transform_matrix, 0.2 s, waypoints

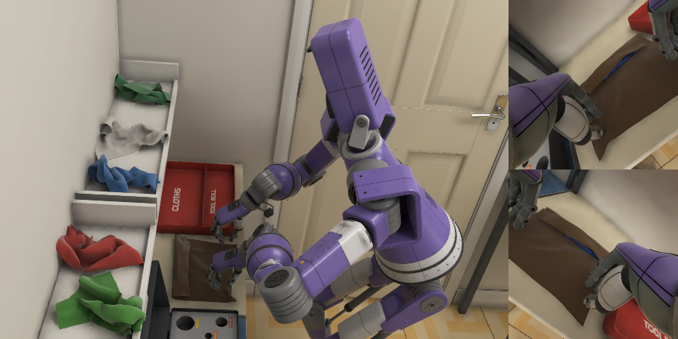R 417 -75 49, 0 0 -100, 99 12 0, 14, tips 14 33 124, 22 62 127, 4 61 126, -13 62 122. L 420 97 49, 0 1 -100, -99 12 0, 14, tips 14 -32 124, 22 -61 127, 4 -61 125, -13 -60 122. Base. Camera 472 1266 1305, -7 -80 -59, -100 1 9
right matrix: -0.121 0.993 0.000 0.417 0.993 0.121 -0.001 -0.075 -0.001 0.000 -1.000 0.049; gripper: 0.014; thumb: 0.014 0.033 0.124; index: 0.022 0.062 0.127; middle: 0.004 0.061 0.126; ring: -0.013 0.062 0.122
left matrix: -0.118 -0.993 0.000 0.420 -0.993 0.118 0.006 0.097 -0.006 0.001 -1.000 0.049; gripper: 0.014; thumb: 0.014 -0.032 0.124; index: 0.022 -0.061 0.127; middle: 0.004 -0.061 0.125; ring: -0.013 -0.060 0.122
base: 0.000 0.000 0.000

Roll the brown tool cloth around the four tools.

right matrix: -0.250 0.968 0.000 0.414 0.968 0.250 -0.001 -0.075 -0.001 0.000 -1.000 0.047; gripper: 0.032; thumb: 0.014 0.023 0.124; index: 0.021 0.071 0.126; middle: 0.004 0.070 0.126; ring: -0.013 0.070 0.121
left matrix: -0.255 -0.967 -0.008 0.418 -0.967 0.255 0.005 0.097 -0.003 0.009 -1.000 0.048; gripper: 0.032; thumb: 0.015 -0.022 0.124; index: 0.022 -0.071 0.127; middle: 0.004 -0.070 0.125; ring: -0.013 -0.070 0.122
